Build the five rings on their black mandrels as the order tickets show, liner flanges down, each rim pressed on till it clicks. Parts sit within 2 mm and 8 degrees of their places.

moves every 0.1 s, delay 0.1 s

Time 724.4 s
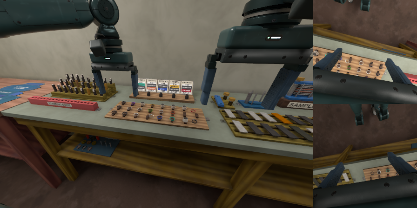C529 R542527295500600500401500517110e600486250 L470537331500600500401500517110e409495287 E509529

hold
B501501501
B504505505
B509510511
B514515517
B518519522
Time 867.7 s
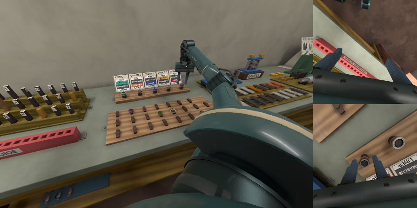C535 R544572409500600500400500507038e567544342 L395535258500600500432500427110e398493183 E452535

R482497449
R481500448
R481501448
R482502448
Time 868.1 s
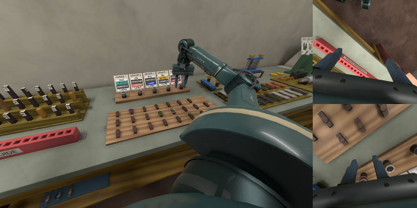C535 R538570391500600501400500507038e581542334 L395535258500600500432500427110e398493183 E452535

R482504449
R481506450
R481509450
R483511453499500500500
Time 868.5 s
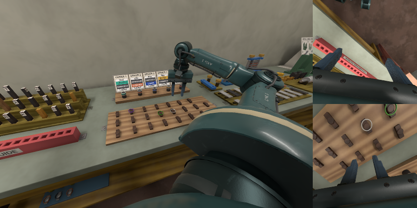C535 R529572367500600501400500506038e589538327 L395535258500600500432500427110e398493183 E452535

R487513464
R491514477
R496509489
hold
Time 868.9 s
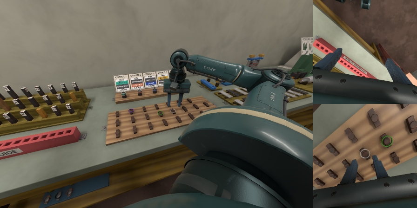C535 R523577351501600500400500506038e592536325 L395535258500600500432500427110e398493183 E452535

R500500500
hold
R500501500
R500506500
R500511501
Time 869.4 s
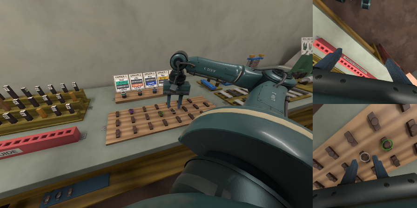C535 R523578351500600500400500507038e592535324 L395535258500600500432500427110e398493183 E452535

R500512501
R500510500
R500506500
R500504500
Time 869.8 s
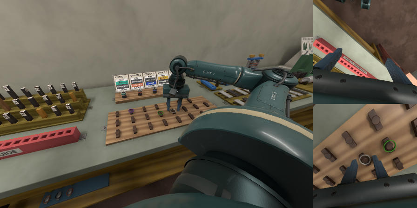C535 R523582351500600500400500507038e592535324 L395535258500600500432500427110e398493183 E452535

hold
hold
R500500500500500500487
hold
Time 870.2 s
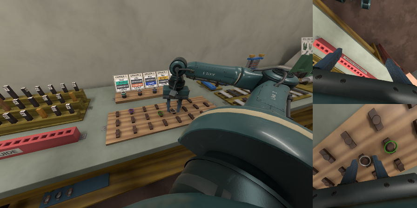C535 R523583351500600500400500506038e593535324 L395535258500600500432500427110e398493183 E452535

hold
hold
R500498501
R502490505
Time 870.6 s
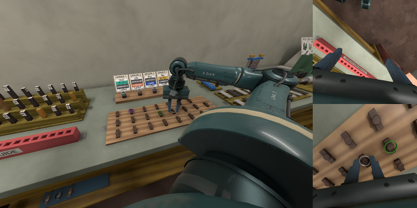C535 R523583351500600500400500507028e593535324 L395535258500600500432500427110e398493183 E452535

R504481513
R510477528
R515478542
R518482549
